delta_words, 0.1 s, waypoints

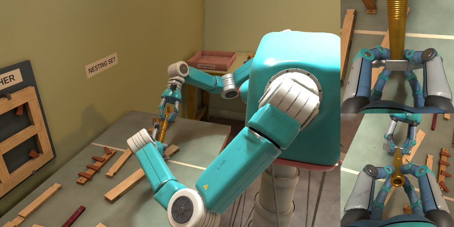R -33 497 936, -25 71 -66, -72 31 62, 16, tips 0 -14 122, 15 0 122, 0 15 122, -14 0 122. L -71 598 839, 15 71 69, 85 -45 27, 27, tips 0 21 122, 22 0 122, 0 -20 121, -21 0 121. Base. Camera 1482, -2 45 89, 100 4 0

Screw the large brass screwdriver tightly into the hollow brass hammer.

R right 0 tipnear 4 cw 11 tipright 10 close 15t500514492i479500487m500479488r520500488 L up 1 tipaway 0 close 14t501473482i460507464m508529481r533508475 B500500500
